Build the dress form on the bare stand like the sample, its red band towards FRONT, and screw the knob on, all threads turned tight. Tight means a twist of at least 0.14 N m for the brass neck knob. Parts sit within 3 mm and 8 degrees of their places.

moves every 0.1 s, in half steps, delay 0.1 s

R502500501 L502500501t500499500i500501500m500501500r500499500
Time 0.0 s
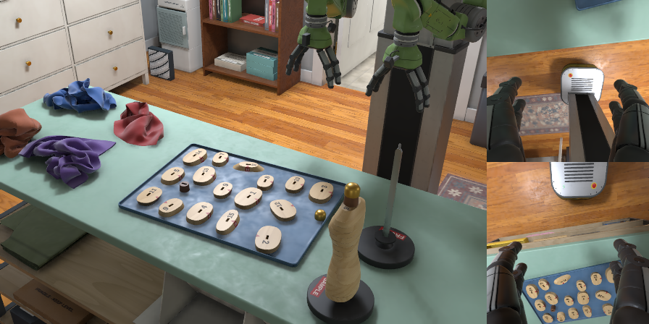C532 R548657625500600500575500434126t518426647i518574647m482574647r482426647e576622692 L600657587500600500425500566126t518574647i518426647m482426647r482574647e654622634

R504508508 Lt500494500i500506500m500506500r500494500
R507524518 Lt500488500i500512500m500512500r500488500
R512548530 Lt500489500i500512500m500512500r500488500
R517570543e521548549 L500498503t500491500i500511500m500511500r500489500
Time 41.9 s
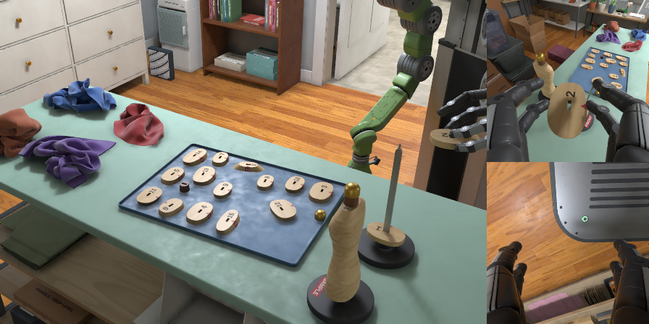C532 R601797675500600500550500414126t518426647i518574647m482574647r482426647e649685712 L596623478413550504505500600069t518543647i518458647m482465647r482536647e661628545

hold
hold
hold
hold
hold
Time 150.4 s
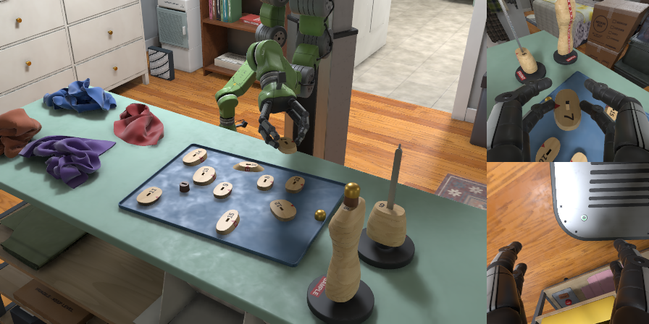C532 R478795744500600500551500414126t518426647i518574647m482574647r482426647e522681780 L521662541519550415402500478045t518530646i518469647m482473646r482526646e537673652

B541494500
B531496500
L506496505 B519498500
hold
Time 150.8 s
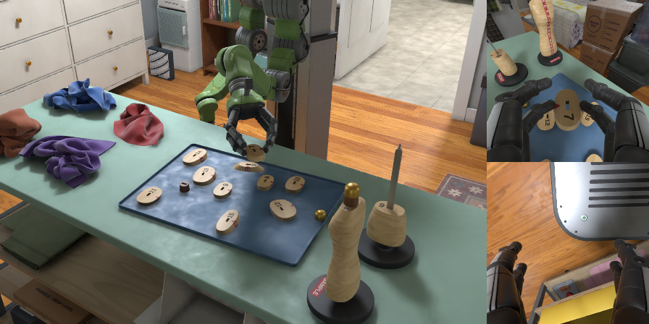C532 R460795737500600500551500414126t518426647i518574647m482574647r482426647e505681773 L503663533520550416402501478045t518530646i518469647m482473646r482526646e520673645

hold
hold
hold
hold
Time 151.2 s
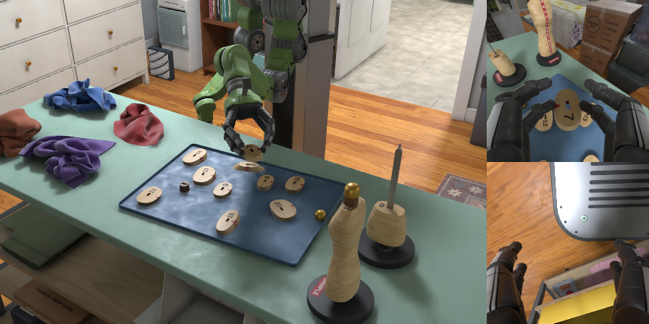C532 R460795736500600500551500414126t518426647i518574647m482574647r482426647e504681772 L504662533519550415403500478045t518530646i518469647m482473646r482526646e518673644

hold
hold
hold
L504496501
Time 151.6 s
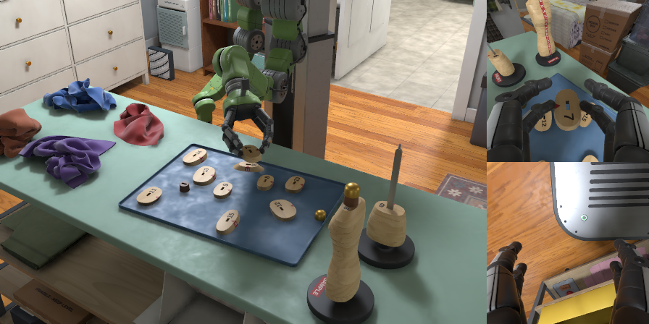C532 R459795736500600500551500414126t518426647i518574647m482574647r482426647e503681772 L502663533519550416402500478045t518530646i518469647m482473646r482526646e518673644

L516488495500496500500
L531478486500492500500
L552464475500488500500
L572452465500484500500
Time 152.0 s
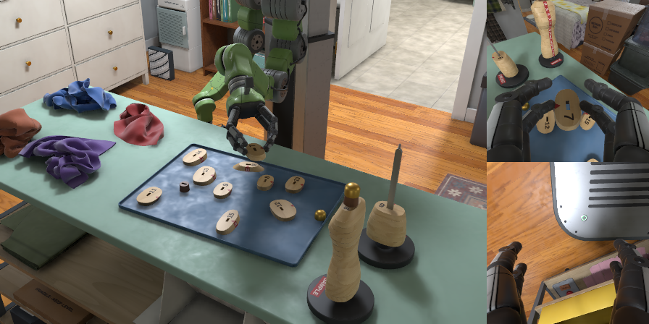C532 R459795736500600500551500414126t518426647i518574647m482574647r482426647e503681772 L506660531522550416403500475045t518530646i518469647m482473646r482526646e518672642

L581448461500480500500
L582448462500480500500
L582450462500480500500
L581452461498480499500
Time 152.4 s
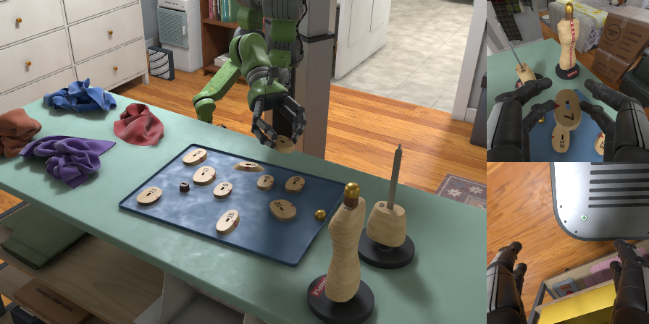C532 R459795736500600500551500414126t518426647i518574647m482574647r482426647e503681772 L523650523533550420407500462045t518530646i518469647m482473646r482526646e519665632

L581454461498480499500
L583458461500480500500
L586460460499480502500
L585462459497480500500
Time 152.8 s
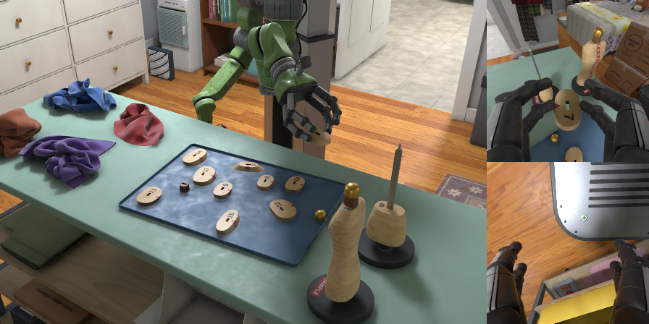C532 R459795736500600500551500414126t518426647i518574647m482574647r482426647e503681772 L542640514545551426414501449045t518530646i518469647m482473646r482526646e522657620

L585464459498480499500
L586468460498478499500
L587474459498478499500
L585478459498480499500
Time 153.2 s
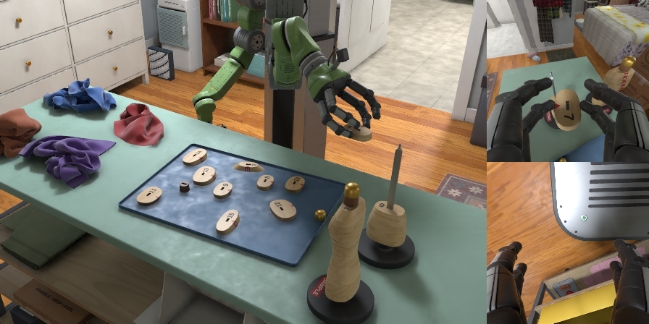C532 R459795736500600500551500414126t518426647i518574647m482574647r482426647e503681772 L561633504556550434424500436045t518530646i518469647m482473646r482526646e528646608

L571486467498484499500
L554496476498488499500
L530508488498492499500
L512514497
